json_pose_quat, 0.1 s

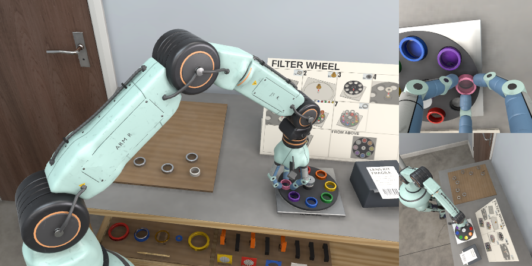R 280 -506 35, 0 0 -100, 61 79 0, 26, tips 0 -20 146, 19 11 146, -18 11 146. Base. Camera -483 -313 829, 78 5 -63, 5 -100 -2
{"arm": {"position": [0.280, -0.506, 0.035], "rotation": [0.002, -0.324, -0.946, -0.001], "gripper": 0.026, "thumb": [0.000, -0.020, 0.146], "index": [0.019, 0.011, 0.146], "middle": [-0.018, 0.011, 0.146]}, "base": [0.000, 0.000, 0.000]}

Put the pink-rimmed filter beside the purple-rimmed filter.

{"arm": {"position": [0.280, -0.506, 0.036], "gripper": 0.025, "thumb": [0.000, -0.021, 0.146], "index": [0.020, 0.012, 0.146], "middle": [-0.019, 0.012, 0.146]}}
